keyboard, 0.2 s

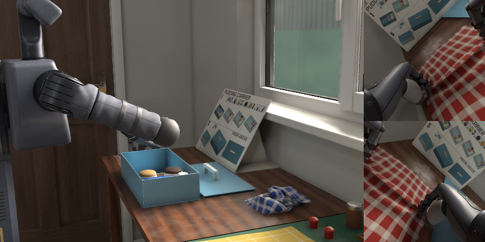R -137 495 1682, 1 100 1, 91 -1 41, 0, tips 15 29 122, 22 43 123, 6 42 122, -10 40 63, -21 39 56. L -194 495 1883, 1 100 0, -99 1 -15, 0, tips 16 -30 122, 22 -44 123, 5 -41 121, -10 -40 61, -21 -40 55. Base. Camera 508, -1 19 98, 100 3 0

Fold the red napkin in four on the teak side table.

R> thumb 0 3 -1 ring 0 0 -1 little 0 0 -1 L> thumb 0 -2 0 ring 0 0 -3
